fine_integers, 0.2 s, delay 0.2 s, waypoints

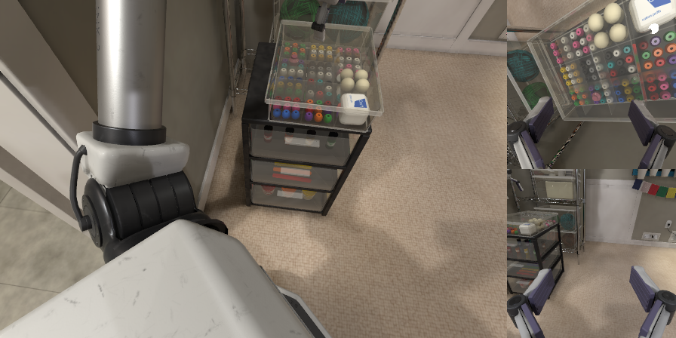R 601 -350 714, 61 79 -7, 79 -61 8, 96. L 621 454 780, 39 15 -91, -85 -32 -42, 95. Camera 96 56 1107, 33 44 -83, 80 -60 0
60132,-34984,71432,-17314,-9345,-16789,9600,62137,45435,78044,-22684,15747,-3432,9533

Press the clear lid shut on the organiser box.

done
